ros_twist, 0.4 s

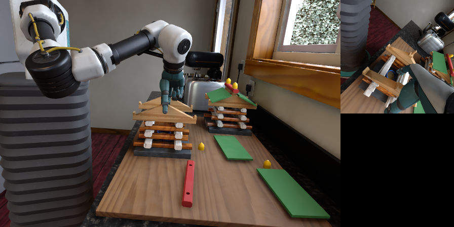R 390 -392 174, -6 -15 -99, 30 94 -16, 96, tips 15 -11 123, 24 103 125, 6 105 125, -10 40 66, -21 39 59. Base. Camera 173 -1075 366, 31 91 -28, 95 -31 6

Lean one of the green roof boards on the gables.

twist: {linear: {x: 0.000, y: 0.000, z: 0.078}, angular: {x: 0.00, y: 0.00, z: 0.00}}
gripper: {position: 0.096}
thumb: {thumb_x: 0.000, thumb_y: 0.000, thumb_z: 0.000}
index: {index_x: 0.000, index_y: 0.000, index_z: 0.000}
middle: {middle_x: 0.000, middle_y: 0.000, middle_z: 0.000}
ring: {ring_x: 0.000, ring_y: 0.000, ring_z: 0.000}
little: {little_x: 0.000, little_y: 0.000, little_z: 0.000}
cmd_vel: {linear: {x: 0.000, y: 0.000}, angular: {z: 0.000}}
